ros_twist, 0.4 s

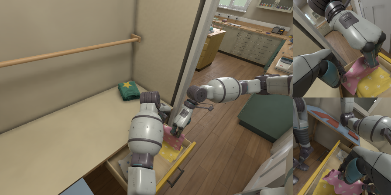R 378 -151 876, 0 1 -100, 5 100 1, 0, tips 22 45 154, 31 64 155, 6 64 155. L 501 -154 874, 0 0 -100, 4 100 0, 0, tips 23 -43 153, 30 -63 155, 7 -65 154. Base. Camera 226 414 1526, 46 -64 -61, -75 -65 12

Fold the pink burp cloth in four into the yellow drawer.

right_twist: {linear: {x: -0.002, y: -0.001, z: -0.023}, angular: {x: 0.00, y: 0.00, z: 0.00}}
right_gripper: {position: 0.000}
right_thumb: {thumb_x: 0.000, thumb_y: 0.000, thumb_z: 0.000}
right_index: {index_x: 0.000, index_y: 0.000, index_z: 0.000}
right_middle: {middle_x: 0.000, middle_y: 0.000, middle_z: 0.000}
left_twist: {linear: {x: -0.001, y: 0.000, z: -0.027}, angular: {x: 0.00, y: 0.00, z: 0.00}}
left_gripper: {position: 0.000}
left_thumb: {thumb_x: 0.000, thumb_y: 0.000, thumb_z: 0.000}
left_index: {index_x: 0.000, index_y: 0.000, index_z: 0.000}
left_middle: {middle_x: 0.000, middle_y: 0.000, middle_z: 0.000}
cmd_vel: {linear: {x: 0.000, y: 0.000}, angular: {z: 0.000}}
